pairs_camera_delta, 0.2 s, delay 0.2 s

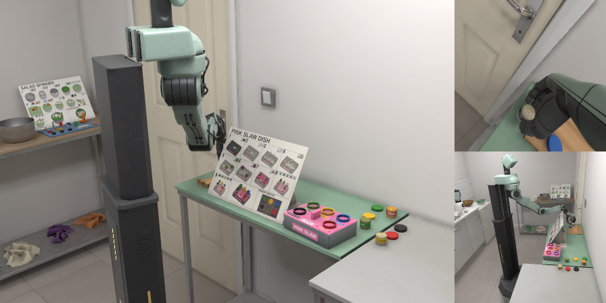R -2 48 2448, 4 94 33, 62 -28 73, 43, tips 19 25 148, 31 87 150, 8 87 150, -13 48 80. Base. Camera 891, -4 -94 -33

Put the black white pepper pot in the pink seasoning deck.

position x=+1 y=+0 z=-1 rotation rx=+0.0 ry=+0.1 rz=+0.1 grip=-9 thumb thumb_x=+0 thumb_y=+4 thumb_z=+0 index index_x=+0 index_y=-5 index_z=+0 middle middle_x=+0 middle_y=-6 middle_z=+0 ring ring_x=+0 ring_y=+1 ring_z=+0 | base forward=+0 left=+0 turn_left=+0.0
